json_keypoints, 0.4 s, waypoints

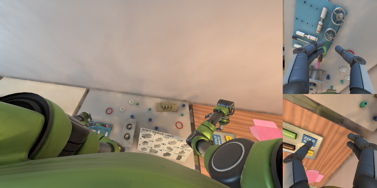R 392 -552 198, 0 0 -100, 87 50 1, 90, tips 0 -55 146, 12 53 147, -12 53 147. L 240 508 147, 0 1 -100, 94 34 0, 27, tips 0 22 146, 12 -21 147, -12 -21 147. Base. Camera 96 11 1022, 50 8 -86, 16 -99 0
{"right": {"points": [391.7, -552.4, 317.7, 344.2, -579.5, 197.4, 440.0, -524.4, 197.9], "thumb": [0.0, -54.5, 145.9], "index": [11.5, 53.1, 146.5], "middle": [-11.5, 53.1, 146.5]}, "left": {"points": [239.7, 507.6, 267.4, 261.8, 516.1, 147.5, 217.9, 500.4, 147.4], "thumb": [0.0, 22.2, 145.7], "index": [11.5, -21.4, 146.8], "middle": [-11.5, -21.4, 146.8]}, "base": [0.0, 0.0, 0.000]}

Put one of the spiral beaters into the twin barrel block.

{"right": {"points": [394.5, -552.6, 316.8, 347.1, -579.8, 196.5, 442.8, -524.7, 197.0], "thumb": [0.0, -54.8, 145.9], "index": [11.5, 52.8, 147.1], "middle": [-11.5, 52.8, 147.1]}, "left": {"points": [236.3, 512.1, 214.5, 258.9, 521.2, 94.7, 214.8, 505.2, 94.3], "thumb": [0.0, 22.5, 145.8], "index": [11.5, -22.4, 146.7], "middle": [-11.5, -22.4, 146.7]}, "base": [0.4, 0.0, 0.000]}
